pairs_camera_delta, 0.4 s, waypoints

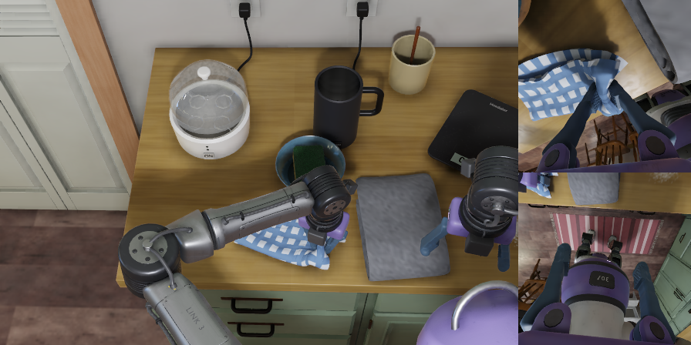R 314 122 998, 5 53 85, 97 18 -17, 100. L 126 143 1308, 5 53 85, 92 31 -25, 7. Camera 1228, -5 -53 -85

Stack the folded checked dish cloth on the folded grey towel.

R: position x=+0 y=+0 z=+0 | L: position x=+33 y=-45 z=-39 rotation rx=-0.5 ry=-5.4 rz=-8.9 grip=-1
